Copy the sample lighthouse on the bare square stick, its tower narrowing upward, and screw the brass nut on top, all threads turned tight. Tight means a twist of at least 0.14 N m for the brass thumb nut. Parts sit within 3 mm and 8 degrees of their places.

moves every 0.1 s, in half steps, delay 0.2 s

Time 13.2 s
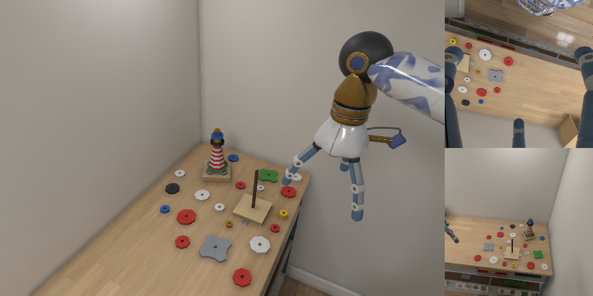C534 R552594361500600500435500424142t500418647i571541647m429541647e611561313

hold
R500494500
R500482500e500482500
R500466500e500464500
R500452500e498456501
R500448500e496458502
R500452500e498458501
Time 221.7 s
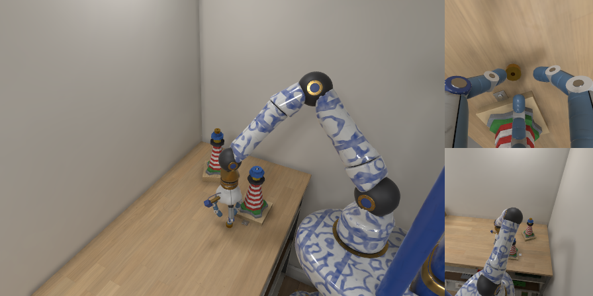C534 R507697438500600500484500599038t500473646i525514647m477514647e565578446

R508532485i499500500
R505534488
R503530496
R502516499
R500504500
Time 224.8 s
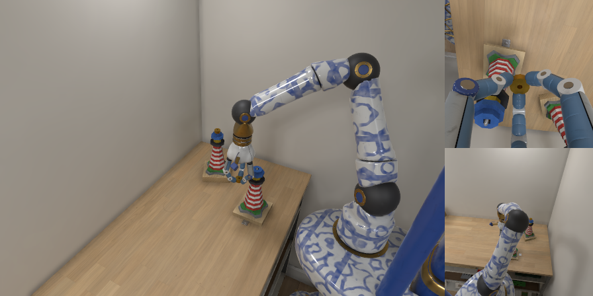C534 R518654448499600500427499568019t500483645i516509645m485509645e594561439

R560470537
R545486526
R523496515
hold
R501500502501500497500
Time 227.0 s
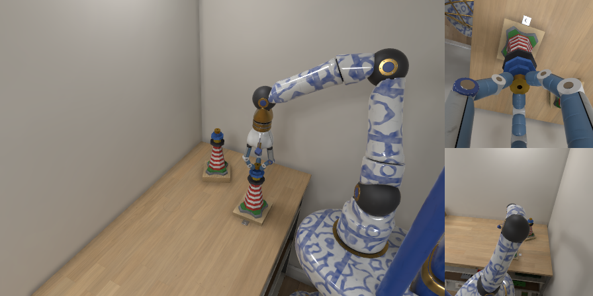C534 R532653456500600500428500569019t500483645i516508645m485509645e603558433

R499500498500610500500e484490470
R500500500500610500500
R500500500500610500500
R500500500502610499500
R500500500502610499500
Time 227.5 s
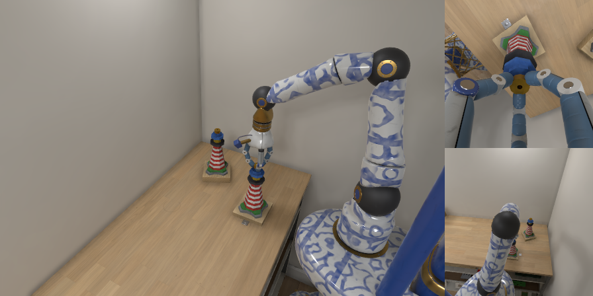C534 R531653456500600499521501598019t500483645i516508645m485509645e598555425

R500500500500610500500
R500500500500608500500e495500496
R500500500500608500500
R500500500502602499500
R500500500502564499500
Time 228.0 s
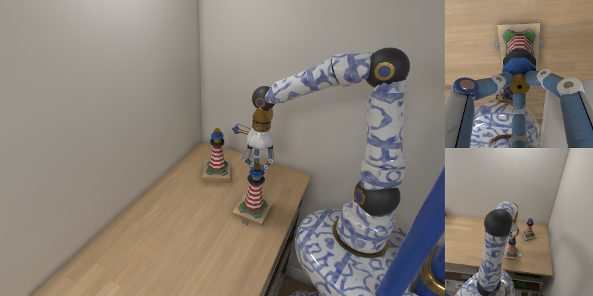C534 R531653456500600499595500531019t500483645i516508645m485509645e596555422

R500500500500522500500
hold
hold
R500500500500498500500t500508497i489495495m509495496
R500500500500494500500t500499500i499500500m501500500
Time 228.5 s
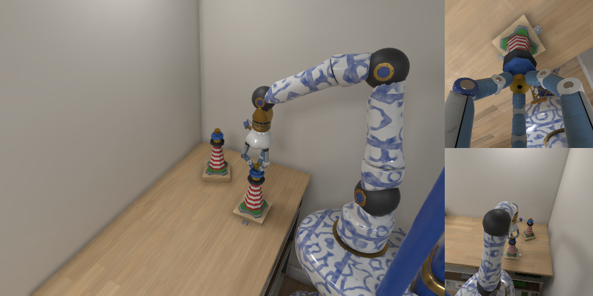C534 R531653456500600500600500493019t500483645i516508645m485509645e595555421

R500500500500482500500i501500500m499500500
R500498500500464500500t500499500i501500500m499501500
R500498500500434500500t500498500i502500500m499501500
R500498500500408500500t500497500i502500500m498502500
R500500500500398500500t500493500i506503500m494505500e509502513
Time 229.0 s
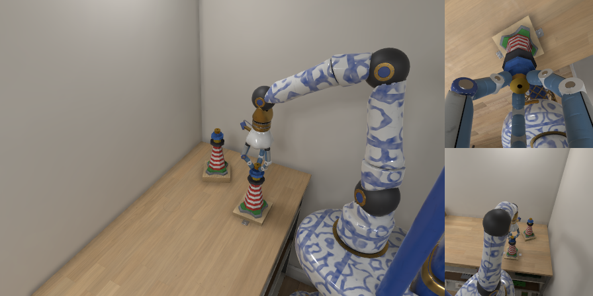C534 R531653456500600500597500523024t500481646i518510646m483509646e596555421

R500498500500396500500t500493500i506504500m494504500
R503498501498394501500i504503500
R502498499500394500500e510504515
R500500500500394500500i500501500
R501500502500394500500m499500500
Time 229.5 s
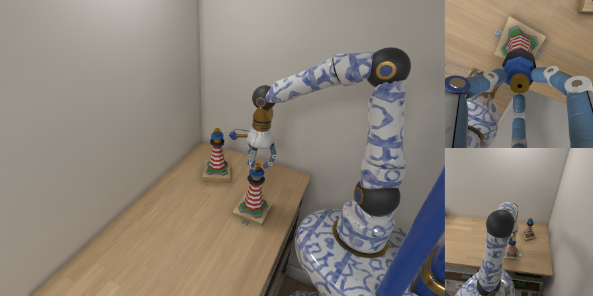C534 R531652456500600500534500594038t500473646i524513646m477514646e598555424

R500500500499394498500t500499500
R500500500499396498500e515510533
R500500500498396501500t500500501
R501500502498396501500e521514541
R500500500500394500500
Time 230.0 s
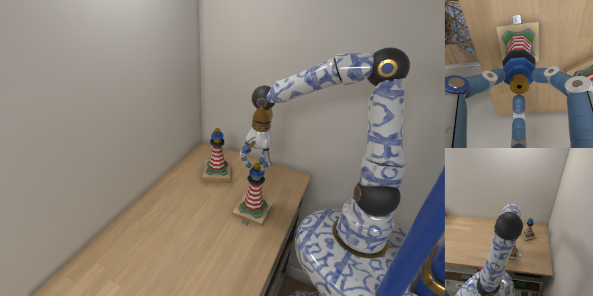C534 R531652456500600500439500579039t500472646i524514646m476514646e602557431

R500500500500394500500e522524552
R500500500500394500500
R500500500500396500500
R500500500500396500500e517536559
R499500498499396498500
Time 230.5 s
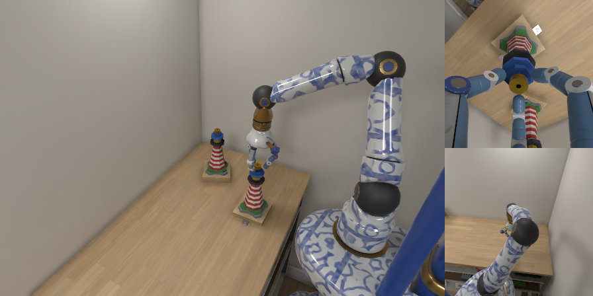C534 R531652456499600500400499491039t500472647i524514646m476514646e608564445

R500500500500396500500
R500502500500394500500e510546554
R500500500500394500500
R498500501500396500500
R499500498502396499500e501550545
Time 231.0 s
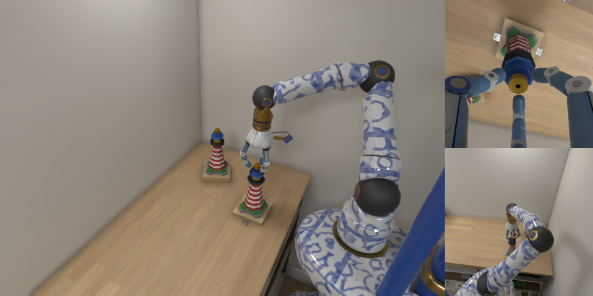C534 R531652456499600499455499411039t500472647i524514646m476514646e612576460

R499500498502396499500
R500500500500396500500
R500500500499394498500
R500502500499394498500e492550536
R500500500500402500500
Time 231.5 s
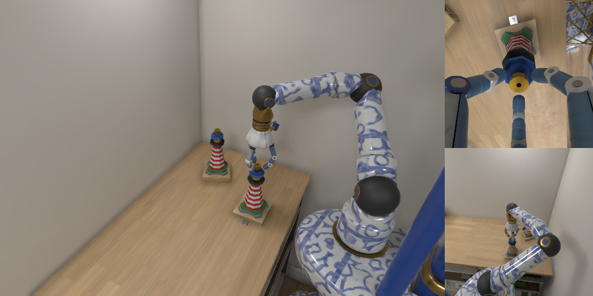C534 R531652456500600500551500414039t500472647i524514646m476514646e611589471

R500500500500440500500
R500500500500480500500
hold
hold
R502500499500502500500t500503500i498499500m502499500
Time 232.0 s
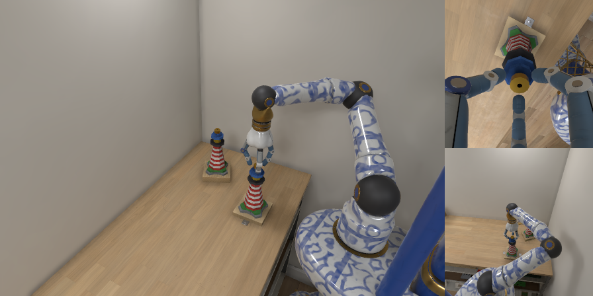C534 R531652456500600499585500447039t500472647i524514646m476514646e610595475

R499500498500506500500t500509500i494496500m507496500
R500500500500520500500t500513499i490494500m510494500
R500500500500536500500t500506500i490494500m510494500
R502500499500564500500t500505500i496498500m504498500e505474484
R502500499500590500500t500503498i496498498m503498498
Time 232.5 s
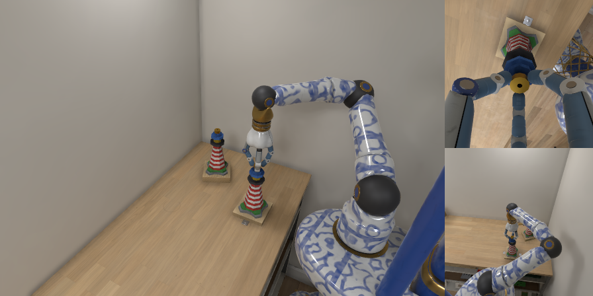C534 R531652456500600499575500434022t500482647i517510647m484509647e611593474

R500500500500602500500t500511495i488494493m510494494
R502500499500604500500t500517491i480490488m518489489e502454465
R502498499500604500500t500518491i478489487m520488488
R502498499500604500500t500518491m520489488
R501498497500604500500
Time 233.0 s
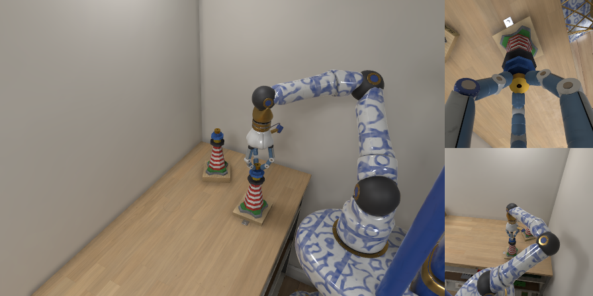C534 R531653456500600500492500400019t500483646i516509646m485508646e612581465

R501498497500604500500m520490488e495456455
R501498497500604500500
R501498497500602500500
R501498497500604500500i480488487
R501498497500604500500e486464447
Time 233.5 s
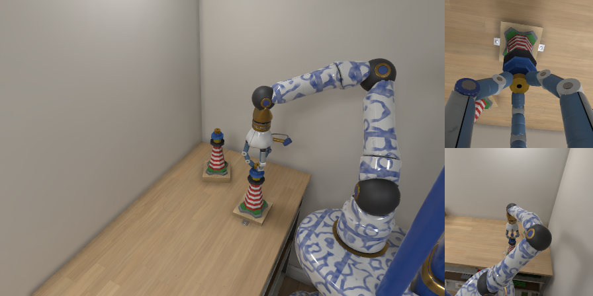C534 R531653456500600500413500451018t500483646i516509646m485508646e610568452

R500496496500604500500
R500496496500604500500
R498498496501602502500e481474449
R498498496501602502500
R499496498500604500500
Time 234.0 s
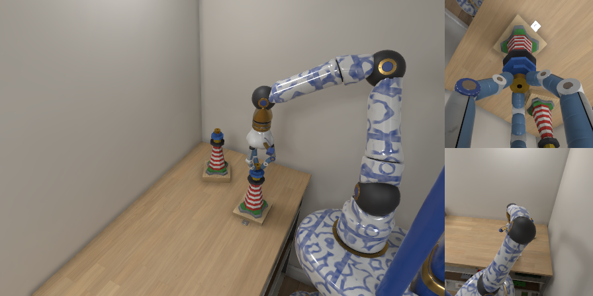C534 R531653456500600500411500546018t500483646i516509646m485508646e605560437

R498496496500604500500e481486463
R499498498500604500500i480487487m520490488
R499498498500604500500
R497496499501604502500
R497496499501602502500
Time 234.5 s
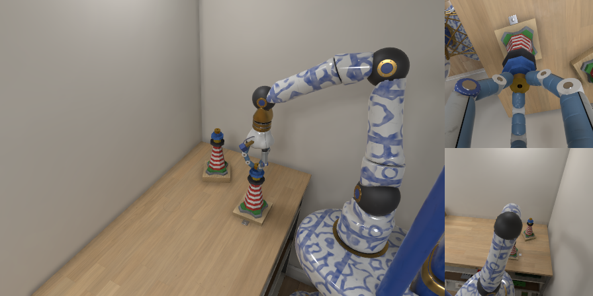C534 R532653456500600499491501600018t500484646i516509646m485508646e599556427

R497496499500602500500e493498486
R497496499500604500500
R500496500502604499500
R500496500502596499500
R500496500500560500500
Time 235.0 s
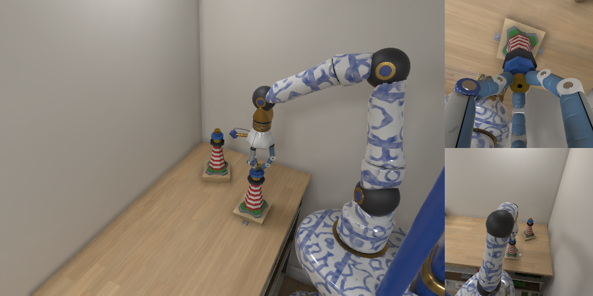C534 R531653456500600500578500563018t500484646i516509646m486508646e597555422

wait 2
R501496502500500500500
Rt500513494i484490491m514492492
R500496500500498500500t500505498i494497498m505497498
R500496500500494500500t500499500i501500500m500501500
R501498502500482500500t500499500i501500500m499501500
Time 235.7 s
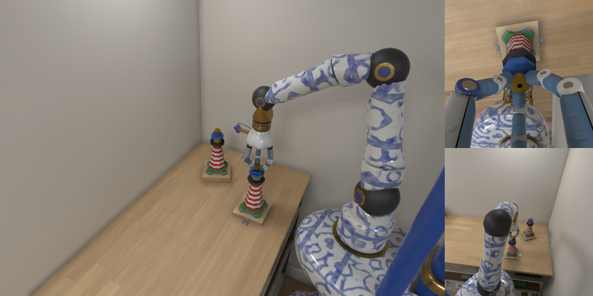C534 R531653456500600499592500540019t500483646i517509646m486508646e596555421

R501498502500464500500t500498499i501501499m499501499
R500498500500436500500t500498499i502501499m499501499e507500510
R500500500500410500500t500494500i505503500m496503500
R500500500500398500500t500492500i507504500m493504500
R500500500500396500500i505503500e511504517
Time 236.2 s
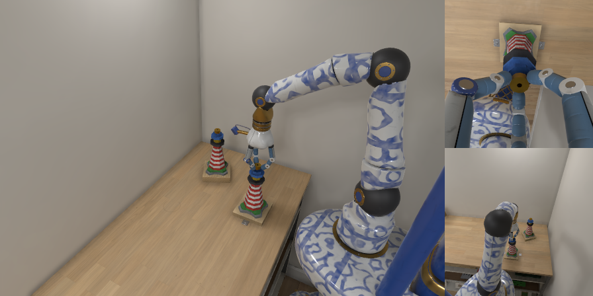C534 R531652456500600500570500571025t500480646i519511646m483510646e597555423

R500500500500396500500i502502500
R501500502500396500500
R500500500500398500500e514508527
R502500499499398498500
R503500501497396499500
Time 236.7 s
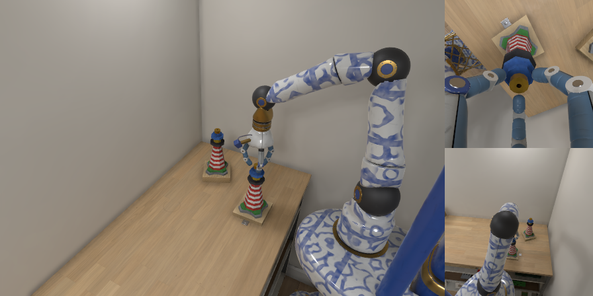C534 R531652456500600500479500598039t500472646i524514646m476514646e600556428

R500500500498396501500e520516539
R500500500500398500500
R500500500500398500500e521522550
R498500501500396500500
R500500500500396500500
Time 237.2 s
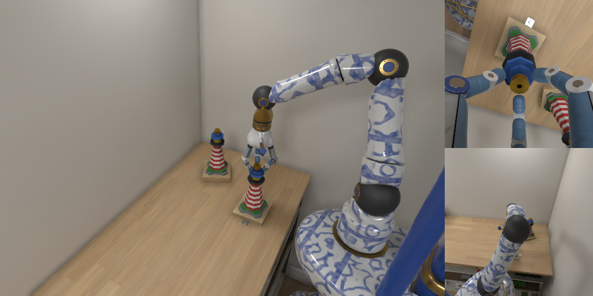C534 R531652456500600500407500536039t500472646i524514646m476514646e606561439

R500500500500398500500e518536556
R500500500500398500500
R500500500499396498500
R499500498499396498500e508546554
R497502499500398500500
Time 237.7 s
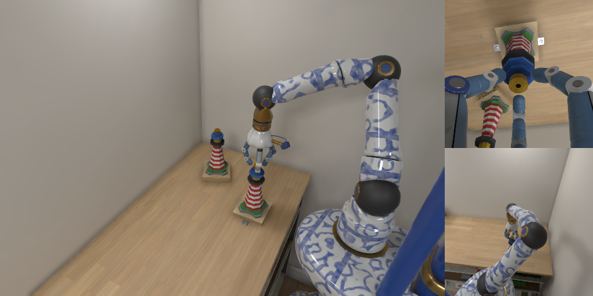C534 R531652456499600500418499442039t500472646i524514646m476514646e611570454

R500502500500398500500
R500500500500396500500
R500500500500396500500e501550545
R500500500500398500500
R500500500500396500500
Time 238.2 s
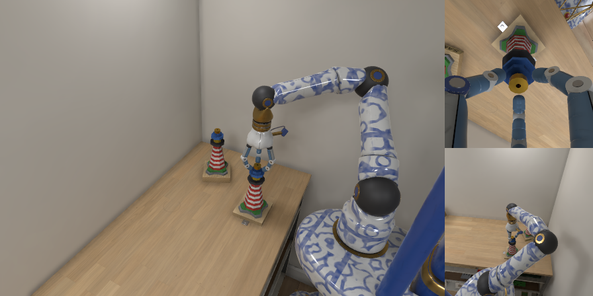C534 R531653456500600500504500400039t500472646i524514646m476514646e612583467

R500500500500396500500e492550533
R500500500500404500500
R500500500500442500500
R499500498502480499500
hold
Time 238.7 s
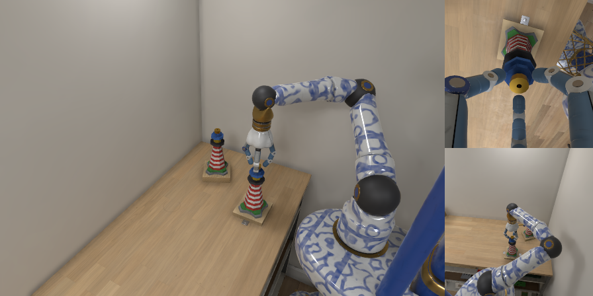C534 R531653456500600499582500442039t500472646i524514646m476514646e611595475

R500500500500500500500
hold
Rt500502500i498499500m501499500
R500500500500502500500t500507500i493496500m506496500
R500500500500506500500t500511500i490494500m509494500
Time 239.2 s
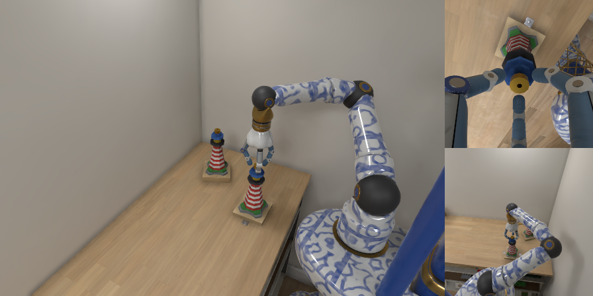C534 R531653456500600500584500446039t500472646i524514646m476514646e610595475

R500500500500518500500t500511500i490494500m510495500
R500500500500536500500t500501500i497498499m503499499
R502500499500564500500t500505497i491495495m507496496e505474484
R502500499500590500500t500511494i484492491m513492492
R500498500500602500500i484494491m513491492
